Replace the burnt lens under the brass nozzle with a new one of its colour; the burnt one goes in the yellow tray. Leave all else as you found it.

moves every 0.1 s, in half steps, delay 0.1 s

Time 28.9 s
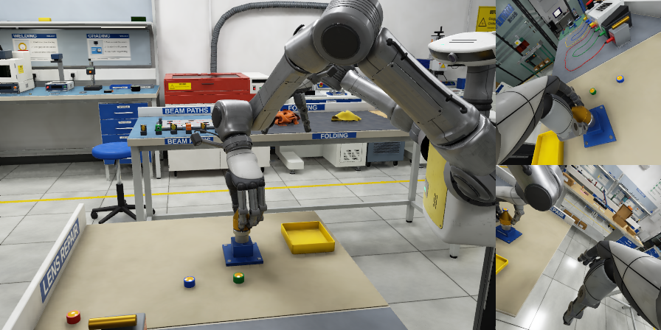C516 R527561545500600500400500494103t509490633i525612635m507613635r489613631e576528629 L496595467500600499464501593031t515472634i525426636m506425635r489432631e545496446

L500498500500532500500i500499500r500498500
L500498500500550500500t500500501m500499499
L502498499500568500500t500501500i499498500m500498500r500497500
L504498499500586500500t499505500i500496500m500495500r500494500
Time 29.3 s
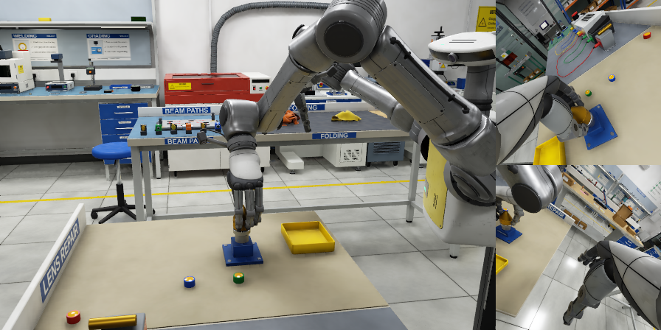C516 R527561545500600499400500494103t509490633i525612635m507613635r489613631e576528629 L496595467501600500485500599035t514474634i525424636m506423636r489430631e546494443

L504500499500600500500t499504500r500491500e504518394
L504500501502608501500i500498500m500498500e493552350
L501500498502610501500m500501500
L503498497502612501500t500499500e519554363
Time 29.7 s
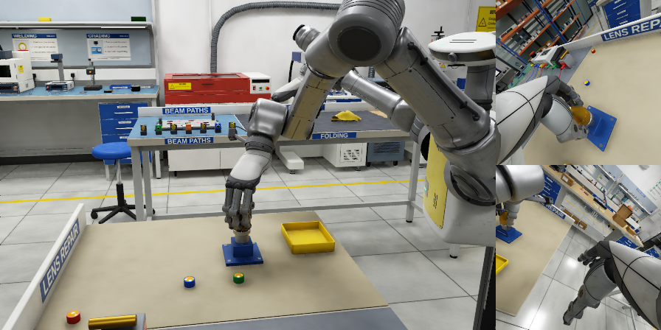C516 R527561546500600499400500494103t509490633i525612635m507613635r489613631e576528629 L496595467501600499550500587043t514478634i525420636m506419636r489422632e548497425

L506498500502612501500t500499500i500501500e527566360
L506498498502610501500
L503500497502610499500
L503500497502610499500e553550405
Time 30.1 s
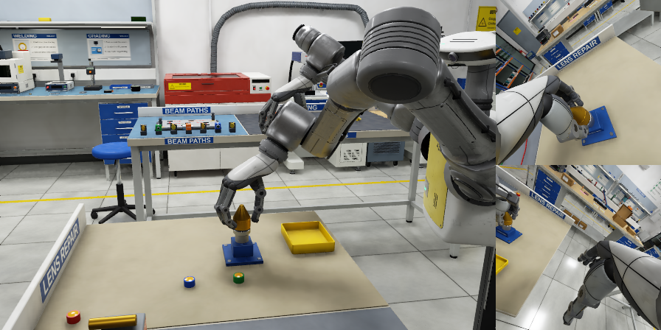C516 R527561545500600499400500494103t509490633i525612635m507613635r489613631e576528629 L497595467500600499597500526041t514478634i525421636m506420636r489420632e554508398

L503498497502610499500
L501496498502602501500e539538440
L501498498504592501500
L501500496504584499500
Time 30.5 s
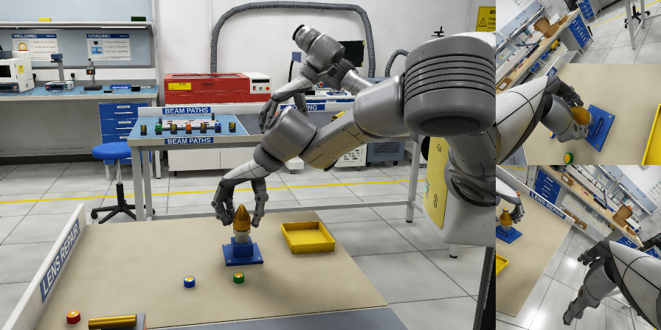C516 R527561545500600500400500494103t509490633i525612635m507613635r489613631e576528629 L497595467500600498588499452041t514478634i525421636m506420636r489420632e563517382

L499498496502580499500e493512498
L499496498500578500500e476536497
L499498498500582500500e461560495
L501498498499596498500
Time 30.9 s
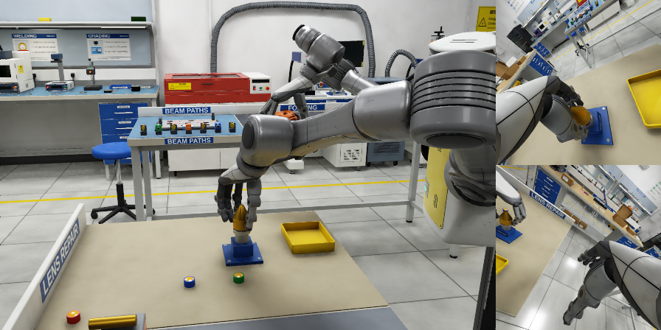C516 R527561545500600500400500494103t509490633i525612635m507613635r489613631e576528629 L497595466500600499548499412041t514478634i525421636m506420636r489420632e563521379

L502498499501606498500
L503496503501612498500
L502498501499604498500
L502498501499586498500
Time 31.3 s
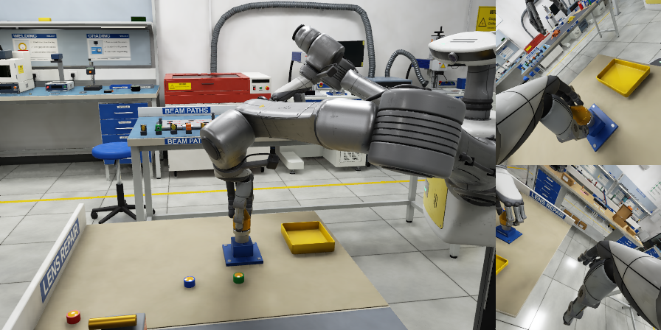C516 R527561545500600500400500494103t509490633i525612635m507613635r489613631e576528629 L497595466499600500479500402041t514478634i525421636m506420636r489420632e552530384

L502500499499560498500
L502498499498532499500
hold
hold
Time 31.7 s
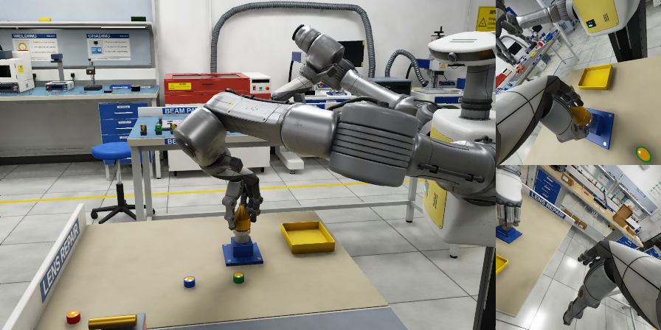C516 R527561545500600500400500494103t509490633i525612635m507613635r489613631e576528629 L497595466500600501439501421041t514478634i525421636m506420636r489420632e543535391

hold
L502500501500496500500t500497500i500505500m500503500r500503500
L502500501500490500500t501494500i500507500m500507500r500505500
L504498499500478500500t501494500i500507500r500505500e510492491
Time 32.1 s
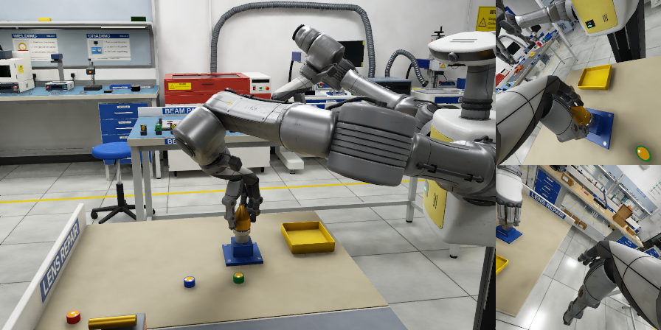C516 R527561545500600500400500494103t509490633i525612635m507613635r489613631e576528629 L497595466500600500439500421037t514476634i525424636m506422636r489422632e543535392

L504496499500466500500i500502500m500506500r500505500
L502498499500446500500t500494499i499506499m500503499r500507500
L502498499500428500500t501482495i498513496m500506497
L502498499501408502500t503470490i498519494m500509496e560472455
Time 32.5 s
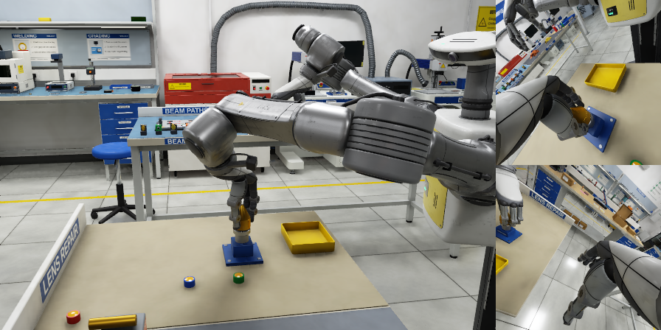C516 R527561545500600500400500494103t509490633i525612635m507613635r489613631e576528629 L497595466501600500464500407032t515474634i525426636m506424636r489430632e547533387

L502498501499396502500t503469489i497519493m500511496
L502496501501398502500t503469489i497521493m500513496r500501500e560460470
L501496502502406501500t503470489
L501496502501414502500t503470490r500501500
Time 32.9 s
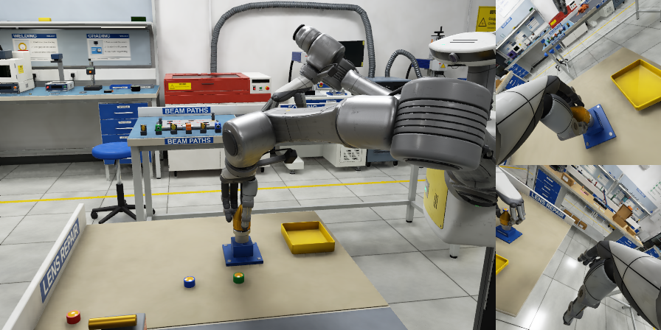C516 R527561545500600500400500494103t509490633i525612635m507613635r489613631e576528629 L497595466501600499531499405029t515471634i526427636m506424636r489432631e559526379

L501496502501416502500t503471490i497520494
L501496504501416502500t502472490i497519494m500512496e501494502
L501496502501408502500t502473491i497518495m500511496
L501496502501396502500t502475492i497517495e468486533
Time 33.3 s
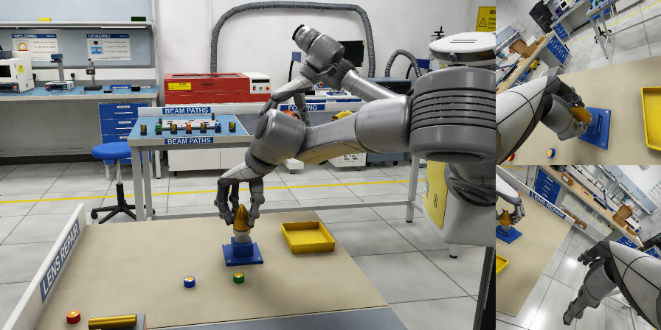C516 R527561545500600500400500494103t509490633i525612635m507613635r489613631e576528629 L497595467501600499579499439029t515472634i526427636m507424636r489433631e563524377

L499494502501388502500t502476492i497516495
L499494502501386502500t502477493m499510497e439466577
L499494502501386502500t502477493
L499494502498386501500t502477493i497515496e437456609
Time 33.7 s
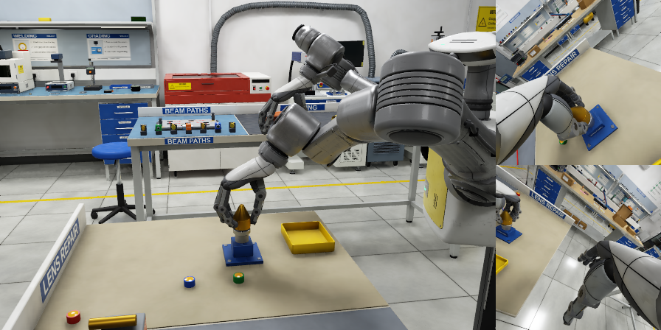C516 R527561545500600500400500494103t509490633i525612635m507613635r489613631e576528629 L497595467500600501599499512030t515472634i526428636m506425636r489433631e555520387

L498494501498384501500t502477493
L500492500498384499500t502476493
L500492500498386499500t502476493i498514496m500508497e457474607
L502496499499388498500t502476493e463482599
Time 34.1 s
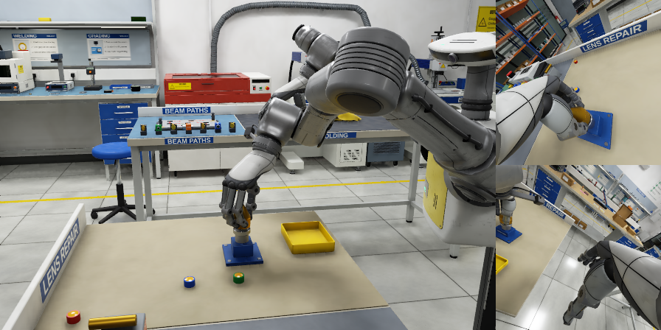C516 R527561545500600500400500494103t509490633i525612635m507613635r489613631e576528629 L496594467500600501559500580030t515473634i525428636m506425636r489433631e544513407

L502498499499400498500t502476493e476480587
L502500499499418498500t502476493m500509497e490474578
L502498501499448498500t502476492e499476559
Lt502475492i498515495
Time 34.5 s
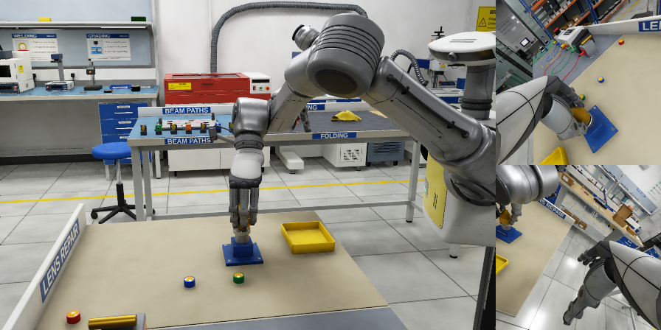C516 R527561545500600500400500494103t509490633i525612635m507613635r489613631e576528629 L496594467500600500499500600030t515472634i525428636m506425636r489433631e540508424

Lt502475492
L504498499500500500500t502475492i498516495m500510497
Lt502474492
Lt502473492i498517495
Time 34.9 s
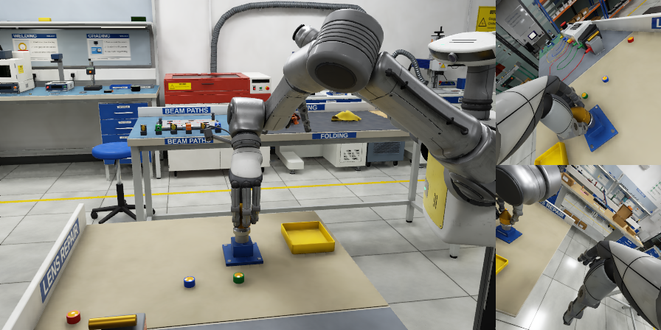C516 R527561545500600500400500494103t509490633i525612635m507613635r489613631e576528629 L496594467500600500494500600030t515472634i526428636m506425636r489433631e540506427

Rt501503501i500496501m500496500r500496500 L502492499t502473491
Rt501507501i500493501m500493500r500493500 L502484499t502473491i497516495
Rt502510501i500491500m500490500r500490500 L502468499500506500500t502474492
Rt502511500i500490499m500489500r500490500 L502454499500514500500t502475492e518476499
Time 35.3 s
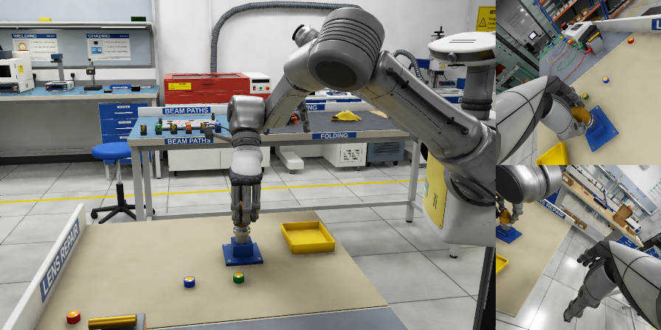C516 R527561545500600500400500494095t509495634i525606636m506607635r489608631e576528629 L496592467500600500494500600029t515472634i526428636m506425636r489433631e540505427

Rt501509499i500490499m500489500r500489500 L493436492500530500500t502475492e533460492
Rt501509500i500490500m500489500r500489500 L479422477500550500500t501475492e541464469
R499500490500498500500t501509500i500490500m500489500r500489500 L456432459500564500500t501475492e536488439
R491504471t502510500i500490500m500489500r500489500 L439462441500572500500t501475492e519524411
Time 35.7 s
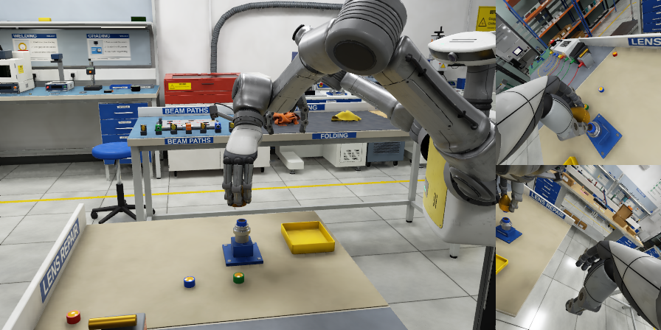C516 R527561545500600499400500494069t511507634i525593635m506593635r489594631e576528629 L493579464500600500520500598030t515472634i525428636m506425636r489433631e547498424

R480508446502496499500t502510500i500489500m500489500r500489500 L427488432501576502500t501475492i498516495
R471514423502492501500t502510500i500489500m500489500r500489500 L426498428501576502500t501475492
R465518404501490502500t502510500i500490500m500495500r500495500 L427498430501576502500t501475492
R462518393498488501500t501509500i500496500m500495500r500495500 L427496432501576502500t501475492
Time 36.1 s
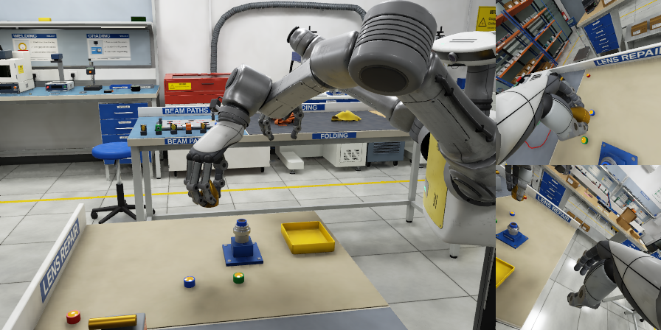C516 R522563533500600501401500490043t514520634i525579635m506579635r489580631e568528621 L478576451501600500567499574030t515472634i525428636m506425636r489433631e551504405

R460520387498486501500t500503500i500497500m500496500r500496500 L427498432501578502500t501475492e526548425
R459520385499486502500t500503500 L424498429501578502500t501475492e523542439
R457520385499486502500t500504499i500496499 L425496431501570504500t501475492e514538456
R457520385499486502500t500501500i500499500 L428496434503560503500t501475492e503532474
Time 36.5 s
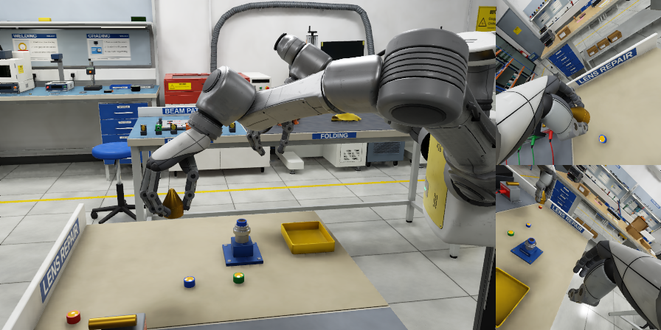C516 R513568510501600500402501481033t514526634i525575635m506575635r489575631e555529603 L463576437502600499596499529030t515472634i525428636m506425636r489433631e557513390

R457522385499484502500t500503500i500499500m500499500 L442496446501544504500t501475492
R457520385499484502500t500499501i500501501m501500500 L459496462501524504500t501475492
R458522387498486501500t500499500m500501500 L478496482t501475492
R459524389499488502500m500501500 L492496494501502502500t500475492
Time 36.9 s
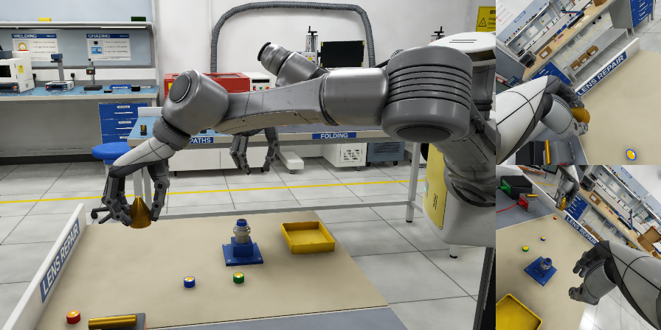C516 R504572486501600501404501470030t515528634i525574635m507574635r489575631e547532581 L452575427500600500600500503030t515472634i525428636m506425636r489433631e557518386

R464536402497490503500 L500496500t500475492
R474550426497494503500 Lt500475492
R483554457 Lt500475492
R493544483 Lt500475492
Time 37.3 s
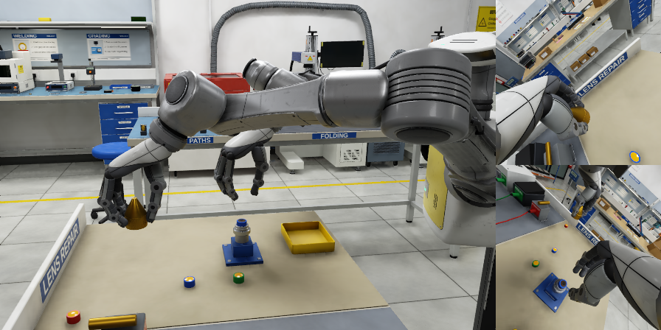C516 R497581468501600501406501465032t515527634i525574636m507575635r489575631e544537562 L451575426500600500600500503030t515472634i525428636m506425636r489433631e557519386

R499528498 Lt500475492
R503512503 Lt500475492
Lt500475492
R502498501 Lt500475492
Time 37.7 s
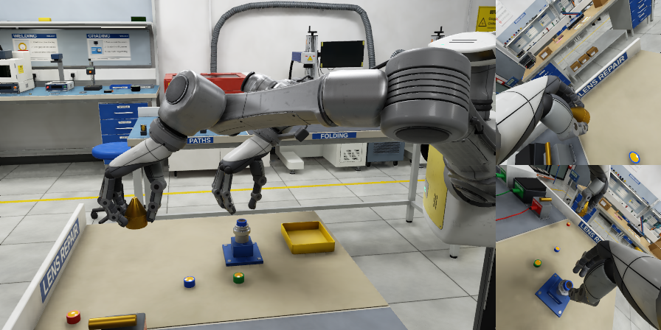C516 R497587466500600500406500465032t515527634i525574636m507575635r489575631e543540560 L451575426500600500600500503030t515472634i525428636m506425636r489433631e557519386

Lt500475492
Lt500475492
Lt500475492
Lt500475492
Lt499475492
R503496503 L505496503t499475492
Lt499475492
L503496503t499475492
Lt499475492
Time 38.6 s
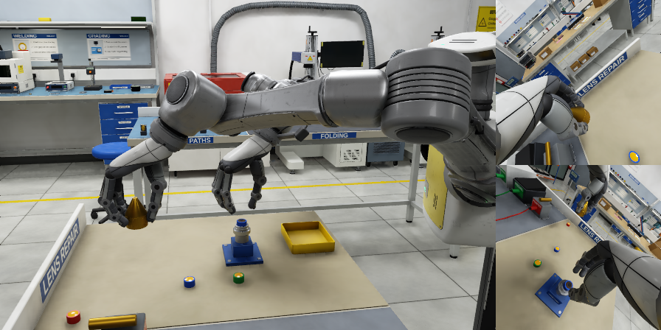C516 R497586467500600500406500465032t515527634i525574636m507575635r489575631e543540561 L451575426500600500600500503030t515472634i525428636m506425636r489433631e557519386

Lt499475492i498515495m501510496
R502502501 Lt499475492
R502514501 Lt499475492
R502526501 Lt499474492
R502532501 Lt499473491i498516495
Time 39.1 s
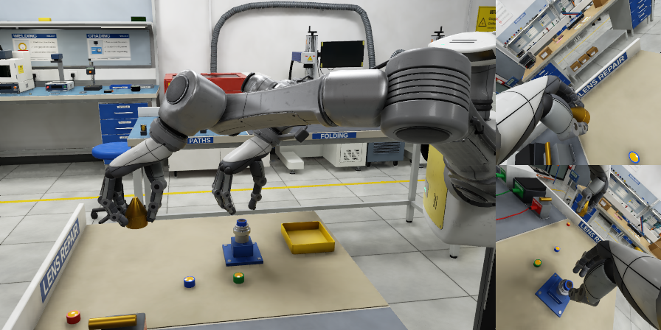C516 R497588467500600500406500465032t515527634i525574636m507575635r489575631e542541561 L451575427500600500600500503030t515472634i525428636m507425635r489433631e557518386

R502532501 Lt499473491
R503524503 Lt499473491
R503516503 Lt499473491
R502506501 Lt499473491m499511496
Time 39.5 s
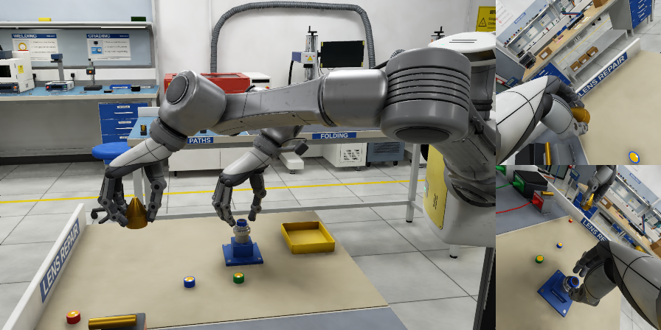C516 R497594467500600500406500465032t515527634i525574636m507575635r489575631e542544561 L451575427500600500600500503030t515472634i526428636m507425635r489433631e557519386

Lt499473491
Lt499473491
Lt499473491
Rt500502500i500497500m500498500r500498500 Lt499473491
Rt501504500i500494500m500495500r500495500 Lt499473491
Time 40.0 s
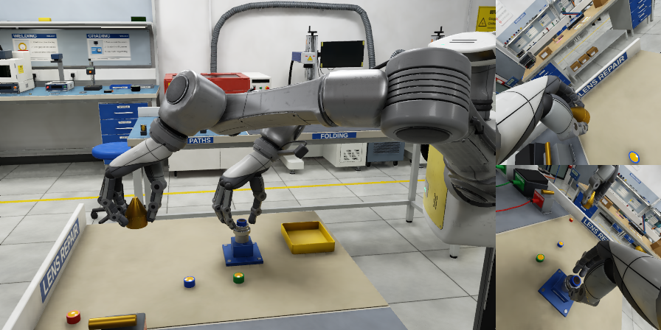C516 R497595466500600500406500465032t515527634i525574636m507575635r489575631e542545561 L451575427500600500600500503029t515472634i525428636m506425635r489433631e557519386

Rt501504500i500494500m500495500r500495500 Lt499473491
Rt501504501i500494500m500495500r500495500 Lt499473491
Rt500503501i500493500m500495500r500495500 Lt499473491
Rt501504500i500499499m500495500r500495500 Lt499473491
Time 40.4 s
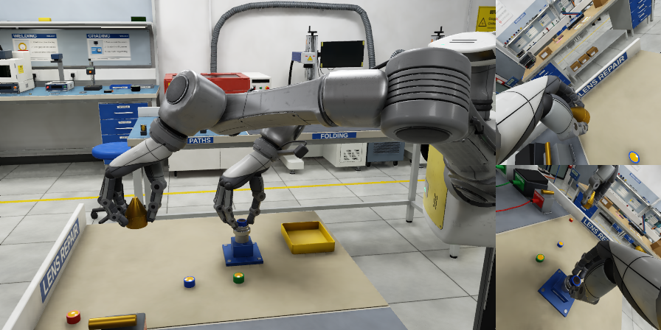C516 R497595466500600500406500465023t515530634i525569636m507571635r489570631e542545561 L451575427500600500600500503029t515472634i525428636m506425635r489433631e557518386

Rt500499499m500495500r500495500 Lt499473491
Rt500503499i500496499m500499500r500494500 Lt499473491
Rt501509498i499492499m500498499r500495500 Lt499473491
Rt501510498 Lt499473491
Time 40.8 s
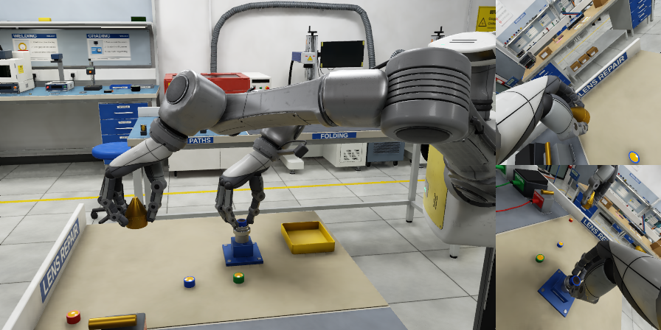C516 R496595466500600500406500465019t515531634i525567635m507566636r489563631e542545561 L451575427500600500600500503029t515472634i525428636m506425635r489433631e557518386

R505498503t501509498 Lt499473491
R503488503t501509498i499493498m500497498r500499500 Lt499473491
R505476503t500509498i499492497m500496498 Lt499473491
R512456505500498500500t500510497i499491497 Lt499473491
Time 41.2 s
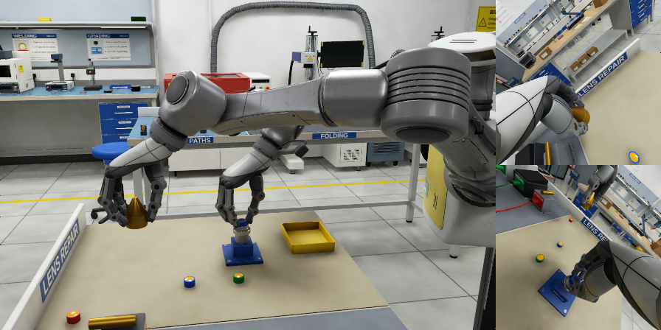C516 R497594467500600500406500465015t516534634i525566636m507567636r489560631e542544561 L451575427500600500600500503029t515472634i525428636m506425635r489433631e557519386

R526446509t501512497i499491497 Lt498473491
R556460521500498500500t501513496i498491497 Lt498473491
R585484533500498500500t501514496i498490497e503492545 Lt498473491
R602508540t501515495i498489496m500497499e502500549 Lt498473491
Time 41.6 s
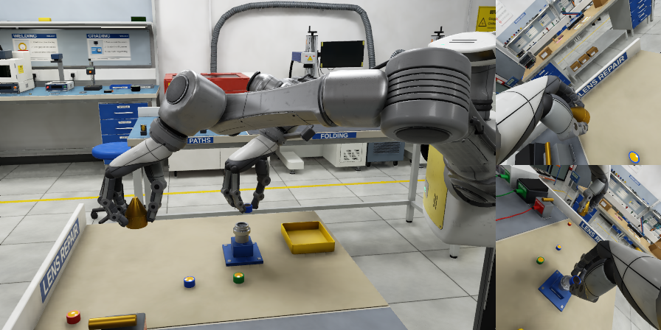C516 R502586468500600500407500464014t516534634i525565636m507565635r489559631e543539564 L451575427500600500600500503029t515472634i525428636m506425635r489433631e557518386

R604522540499496498500t501515495 Lt498473491
R603532538t501515495i498488496 Lt498473491
R599536537501498498500t501515496 Lt498473491
R585546533t501515496 Lt498473491
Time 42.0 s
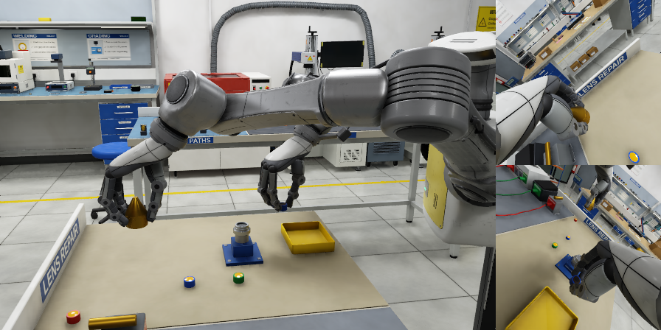C516 R522590476499600499407499462014t516535634i525565636m507565635r489559631e544538574 L451575427500600500600500503029t515472634i525428636m506425635r489433631e557518386

R568552526501498498500t500515496 Lt498473491
R540550515t500515495 Lt498473491
R516538506t500515495 Lt498473491
R504522501t500515495 Lt498473491
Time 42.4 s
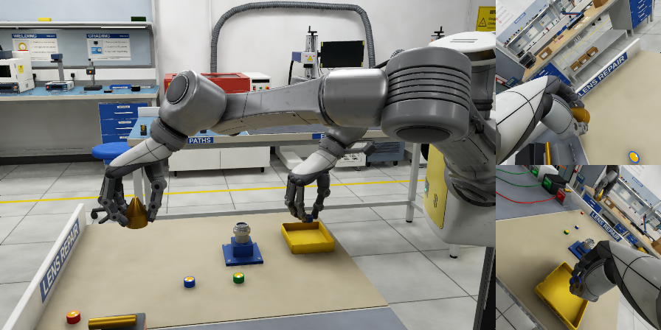C516 R535598481500600499408500461014t516535634i525565636m507565635r489559631e543541577 L451575427500600500600500503029t515472634i525428636m506425635r489433631e557518386

Rt500515495 Lt498473491
Rt500515495 Lt498473491
Rt500515496 Lt498473491
R501500502t500515496 Lt498473491
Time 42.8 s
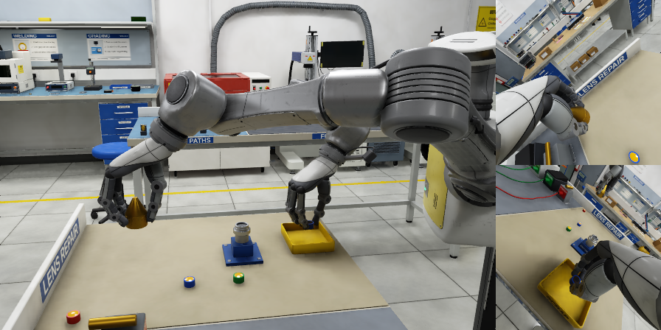C516 R536603481500600500408500461014t516535634i525565636m507565635r489559631e543543577 L451575427500600500600500503029t515472634i525428636m506425635r489433631e557518386

R501512502t500515496 Lt498473491
R501526502t500515495 Lt498473491
R502532501t500515495 Lt498473491
R502530501t500515495m500497500 Lt498473491
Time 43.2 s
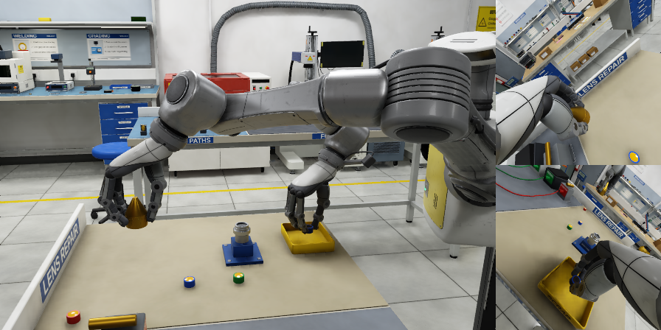C516 R535605481500600500408500461014t516535634i525565636m507565635r489559631e543545577 L451575427500600500600500503029t515472634i525428636m506425635r489433631e557518386

R502522501t500515496 Lt498473491
R502514501t500515495 Lt498473491
R502508501t500515496 Lt497473491
R502504501t500515495 Lt497473491
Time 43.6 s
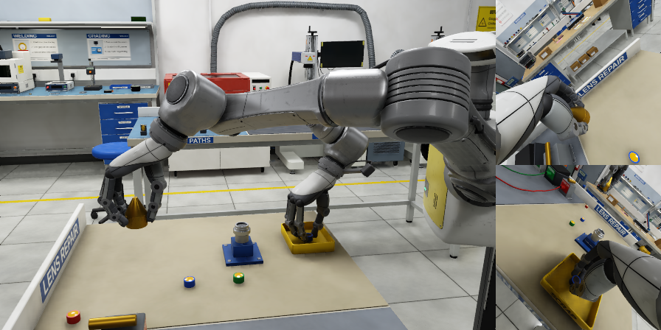C516 R535611481501600500408500461014t516535634i525565636m507565636r489559631e542548577 L451575427500600500600500503029t515472634i525428636m506425635r489433631e557518386

Rt500515495 Lt497473491
Rt500515495 Lt497473491
Rt500515495 Lt497473491
Rt499515496 Lt497473491
Rt500510497i499491497m500498499 Lt497473491
